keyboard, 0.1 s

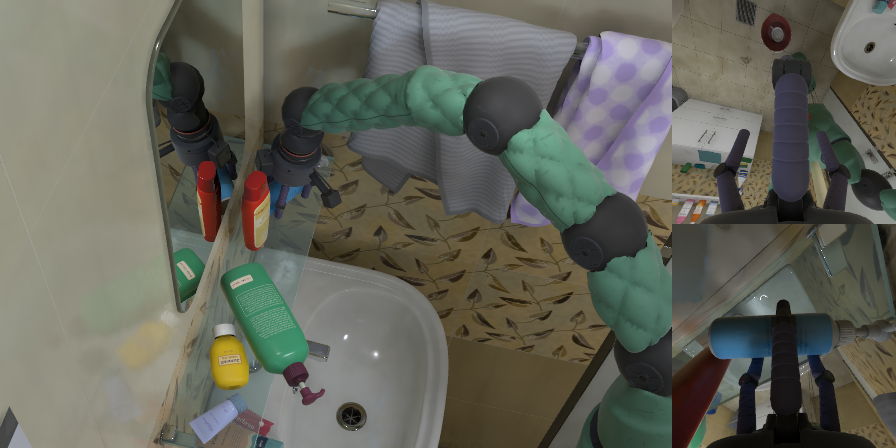R -12 1199 967, -12 99 11, 24 -8 97, 62. L 163 939 224, 0 100 0, -55 0 83, 102. Camera 1217, 5 80 60, 100 -7 0

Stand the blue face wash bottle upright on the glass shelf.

R> r9 x9
